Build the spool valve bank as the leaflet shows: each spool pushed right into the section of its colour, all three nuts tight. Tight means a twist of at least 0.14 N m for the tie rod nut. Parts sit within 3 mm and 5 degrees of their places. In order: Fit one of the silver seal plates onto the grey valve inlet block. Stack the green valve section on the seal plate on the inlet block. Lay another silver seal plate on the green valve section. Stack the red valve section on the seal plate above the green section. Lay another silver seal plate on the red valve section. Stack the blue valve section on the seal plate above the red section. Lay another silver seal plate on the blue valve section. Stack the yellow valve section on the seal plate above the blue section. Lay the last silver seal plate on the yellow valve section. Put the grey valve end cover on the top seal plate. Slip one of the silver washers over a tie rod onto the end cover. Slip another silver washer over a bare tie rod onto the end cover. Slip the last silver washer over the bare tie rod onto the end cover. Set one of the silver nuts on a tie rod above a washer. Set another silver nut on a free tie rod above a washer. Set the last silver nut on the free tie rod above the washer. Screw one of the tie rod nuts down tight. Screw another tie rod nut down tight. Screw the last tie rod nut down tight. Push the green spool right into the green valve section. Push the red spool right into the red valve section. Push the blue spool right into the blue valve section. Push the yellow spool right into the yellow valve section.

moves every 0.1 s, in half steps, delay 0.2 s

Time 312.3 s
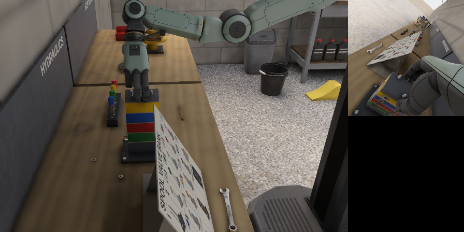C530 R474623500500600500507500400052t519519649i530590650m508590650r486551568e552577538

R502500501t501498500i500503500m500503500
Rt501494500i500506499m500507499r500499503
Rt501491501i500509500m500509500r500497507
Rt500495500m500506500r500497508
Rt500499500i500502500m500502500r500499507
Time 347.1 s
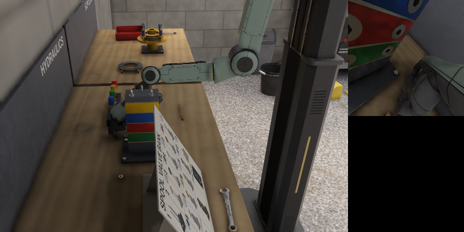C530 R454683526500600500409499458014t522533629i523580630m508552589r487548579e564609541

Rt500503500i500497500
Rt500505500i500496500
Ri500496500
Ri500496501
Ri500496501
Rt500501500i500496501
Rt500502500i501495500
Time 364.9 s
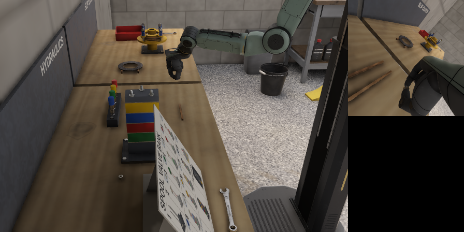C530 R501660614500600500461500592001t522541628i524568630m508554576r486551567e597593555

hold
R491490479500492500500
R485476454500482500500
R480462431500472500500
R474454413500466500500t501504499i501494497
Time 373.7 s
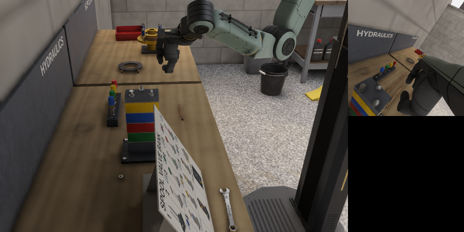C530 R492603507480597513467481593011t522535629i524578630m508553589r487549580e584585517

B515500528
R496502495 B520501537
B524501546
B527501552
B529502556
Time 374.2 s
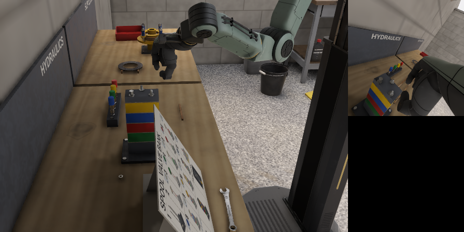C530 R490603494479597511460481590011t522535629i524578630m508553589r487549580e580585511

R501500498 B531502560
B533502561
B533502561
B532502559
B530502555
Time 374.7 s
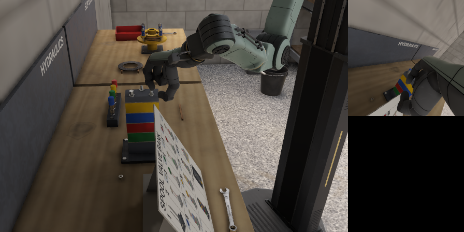C530 R489603453477597506439481577011t522535629i524578630m508553589r487549580e573585495

B527501550
B523501544
B519501537
B514501528
R500500504 B509501517
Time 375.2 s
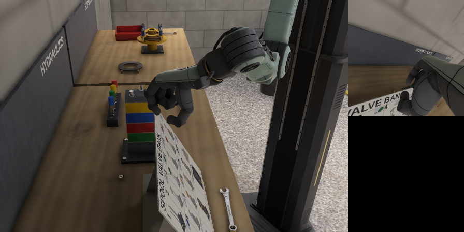C530 R495603422476597501425481564011t522535629i524578630m508553589r487549580e570585478

R498498505 B504500507
R500498504 B503500497
B507500487
B513500476
R495502498 B518500465
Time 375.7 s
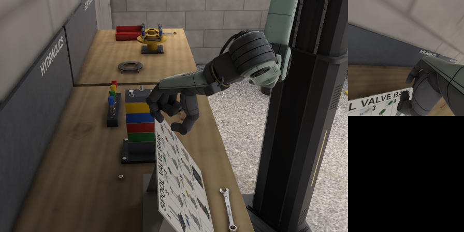C530 R496603416476597500423481561011t522535629i524578630m508553589r487549580e569585474

R492504498 B522500456
R494502501 B526499449
B529499442
B531498439
R498500501 B532498436
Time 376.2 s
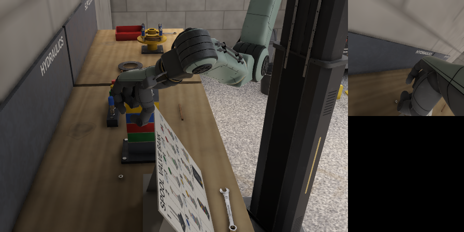C530 R470603428476597504433481572011t522535629i524578630m508553589r487549580e553585474

B533498436
B532498438
B531498441
B529498445
B525499452
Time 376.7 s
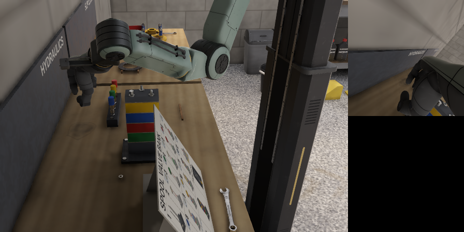C530 R434603454478597509452481586011t522535629i524578630m508553589r487549580e525585479

B521499460
B516499469
R504498498 B511499479
B506500490
R504498498
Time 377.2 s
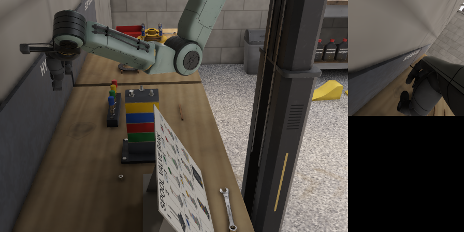C530 R413603476480597513466481592011t522535629i524578630m508553589r487549580e507585486

hold
hold
R500500500
hold
hold
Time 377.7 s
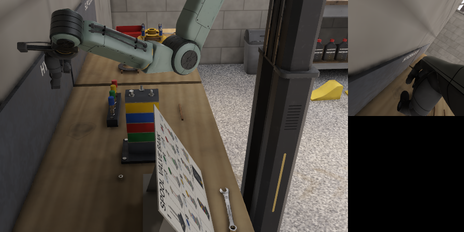C530 R413603477480597513467481593011t522535629i524578630m508553589r487549580e505585487

hold
hold
R503500499500488500500
R503504499498472499500
R506512501499458497500
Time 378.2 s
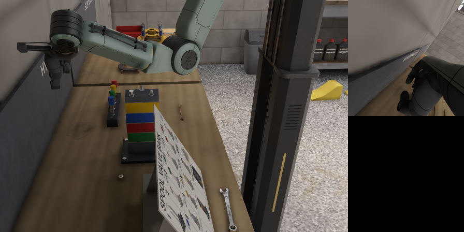C530 R413603477480597513466481592011t522535629i524578630m508553589r487549580e505585487

R512518500499448497500
R517522498499442497500
R519526495498440499500
R519532495498440499500
R520534493499440497500
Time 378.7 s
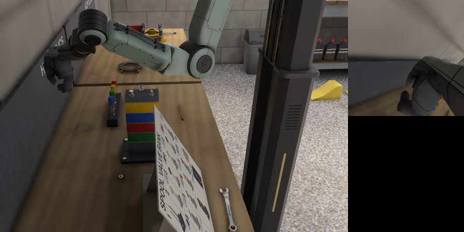C530 R416607476479598503428483567011t522535629i524578630m508553589r487549580e517592496

R522534494499438497500
R522534494499438497500
R523536492501438498500
R523536492501440498500
R523536492501442498500
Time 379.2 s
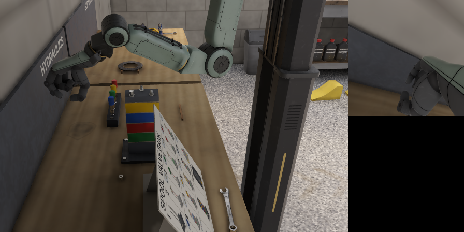C530 R421616474484598493404486522011t522535629i524578630m508553589r487549580e533597509

R523536492501442498500
R523536492501442498500
R523536492502442497500
R523536492502440497500
R523538492501438498500
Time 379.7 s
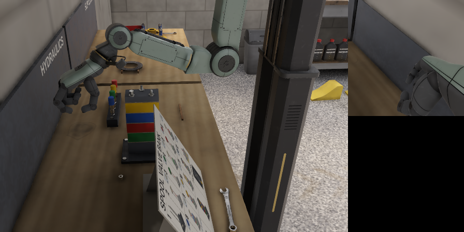C530 R428627471492599488409488461011t522535629i524578630m508553589r487549580e539597513

R524538491501440498500
R524536491504440498500
R524536491504438498500
R524536491503438499500
R527536490503440499500
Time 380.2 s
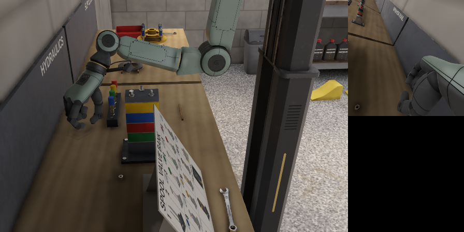C530 R435636469499599488441490420011t522535629i524578630m508553589r487549580e533597513

R527536490503440499500
R526536492504438500500
R524536491504438500500
R524534491502440501500
R526532492502440501500
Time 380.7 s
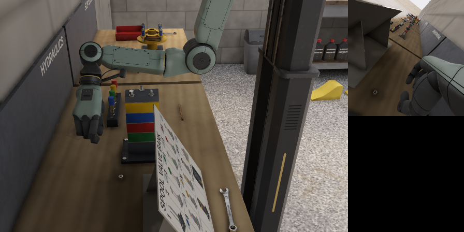C530 R442646466504600492496493400011t522535629i524578630m508553589r487549580e521595511

R526532492503440502500
R524532491503440502500
R524532491501440503500
R523532492501440503500
R525530493502440504500
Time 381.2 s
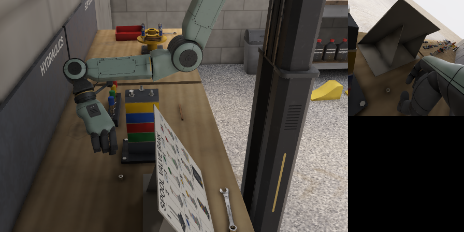C530 R450656464505600498557495418011t522535629i524578630m508553589r487549580e509591507

R522530494501440503500
R520530493501440503500
R519528495501440503500
R516524496498442503500
R514522496498446503500
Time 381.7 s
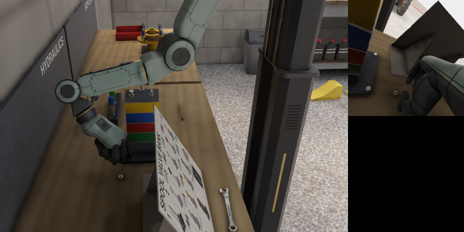C530 R456665462502600501593498463011t522535629i524578630m508553589r487549580e502587499

R508522498499458502500
R503520499500472500500
R500514500500486500500
hold
hold
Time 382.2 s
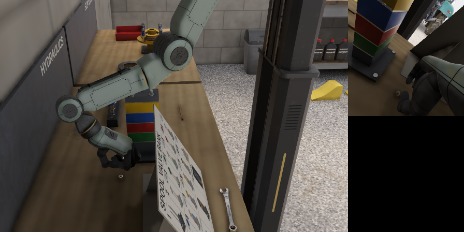C530 R458671462501600500600499502011t522535629i524578630m508553589r487549580e499584492

hold
hold
R500514500501498503500
R500530500
R500536500
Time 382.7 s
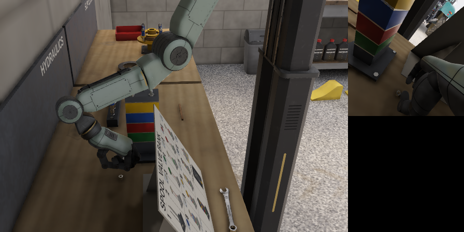C530 R458672462500600500600500503011t522535629i524578630m508553589r487549580e499584491

R500534500
R500530500
R500524500
R498516499
R500510500
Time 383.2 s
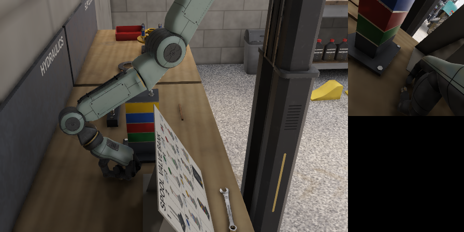C530 R458681462500600500600500504011t522535629i524578630m508553589r487549580e494580489

R500504500
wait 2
Rt500503500i500497501
Rt500505500i500496501
Rt500504500i500495500
Ri501495500
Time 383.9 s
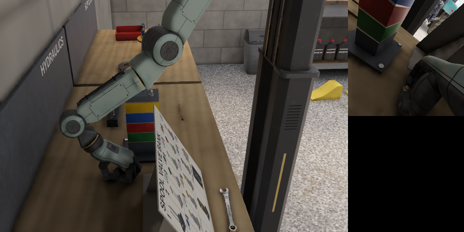C530 R458683462499600500600501503010t522536629i524577630m508553589r487549580e492579488

Rt500501500i501495500
Rt500501500i501495501
Rt500503500i500495501
Rt500500499i500500499
Rt500503498i500498498m500500497r500500497
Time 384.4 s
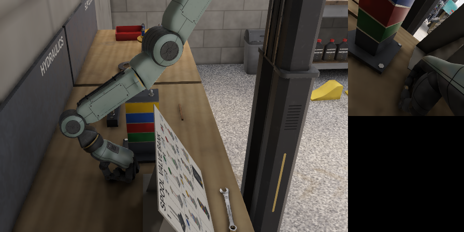C530 R458683462499600500600501503003t522540629i525570630m508553589r487549580e492579488

Rt501504497i501497497m500500496r500500496
hold
Rt501505498i501495498m500500496r500500497
R500496500m500500496r500500497
R500488500m500500496r500500497
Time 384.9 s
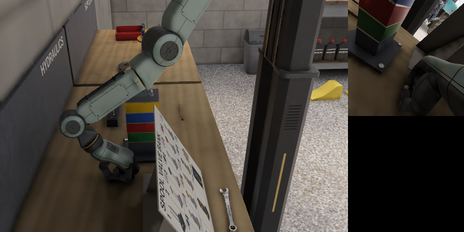C530 R458683462499600500600501503001t523541628i525569630m508553586r487549576e492579488

R500474500m500500496r500501497
R500456500m500500496r500501497
R502448501500504500500
R501450498498510499500m500501497r500501497
R499458490497520498500
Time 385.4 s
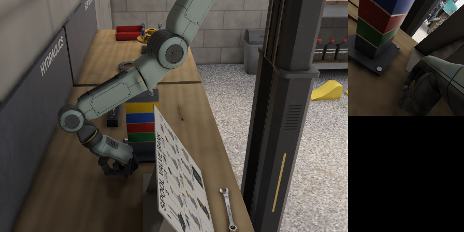C530 R458677461499600500600501503001t523541628i525568630m508553579r487549571e497582490

R497462477495536497500
R499454465494548499500r500501498
R503436455491554499500
R506424453490554501500
R512416456490550501500
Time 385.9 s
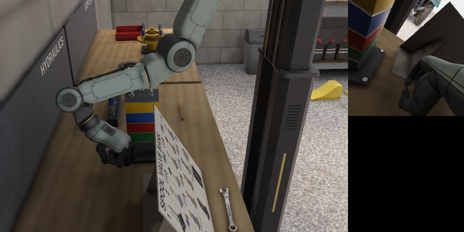C530 R458664457499600497597500477001t523541628i525568630m508554576r487551568e503587495

R515412458491548499500
R516408461493546500500
R519402463492544502500
R523396465492544502500
R525392468492544502500
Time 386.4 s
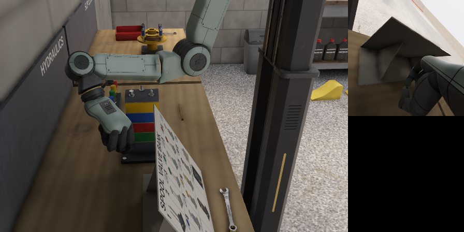C530 R461641444494599491576498435001t523541628i525568630m508554576r487551567e515592501

R527388469492542502500
R527388469494542503500
R527392474495542504500
R526400478494540503500
R521424484494534503500
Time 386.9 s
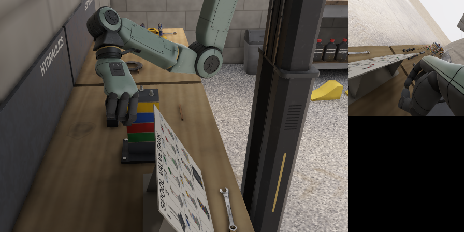C530 R467610436486598488543495410001t523541628i525568630m508554576r487551567e524595503

R514450492496528502500
R506474497499516502500
R501492498
hold
hold
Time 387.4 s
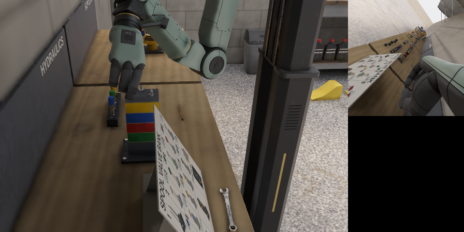C530 R472592432480597490516493402001t523541628i525568630m508554576r487551567e527595502

hold
B496500500
B489500500
B479500500
B470500501
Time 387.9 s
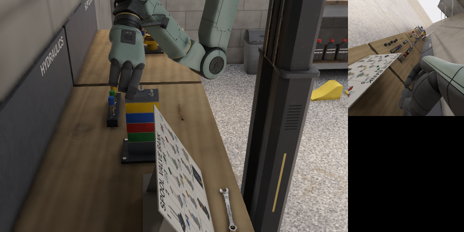C530 R472592432480597490516493402001t523541628i525568630m508554576r487551567e527595502

B462500501
B456500501
B450500501
B445500501
B442500500
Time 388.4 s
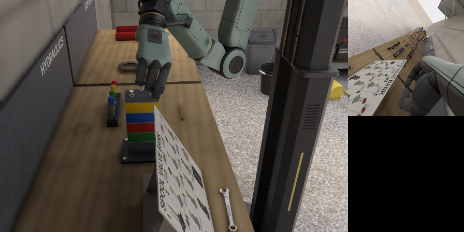C530 R490592434480597490516493402001t523541628i525568630m508554576r487551567e545595503

B441500500
B441500500
Rt500504500 B442500500
B445500500
B450500500
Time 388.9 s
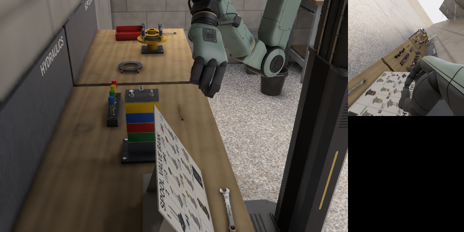C530 R522592436480597490516493402001t523541628i525568630m508554576r487551567e577595506

B456500500
B463500500
R496502500 B471500500
B479500500
B489500500
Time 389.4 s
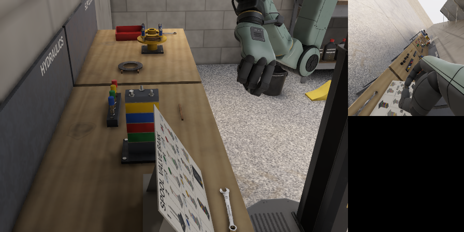C530 R547592438480597490516493402001t522541629i525568630m508554576r487551567e603595508

hold
hold
R476508514501502498500 B500500500
R459512532502506497500
R441518549501510494500
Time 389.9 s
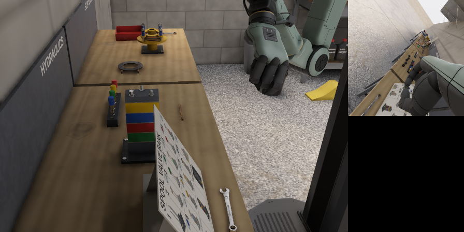C530 R554592438480597490517493402001t522541629i525568630m508554576r487551567e609595508

R423522562501512494500
R410526568504512493500
R407528569504512493500
R409528570504512493500
R411526571506512494500
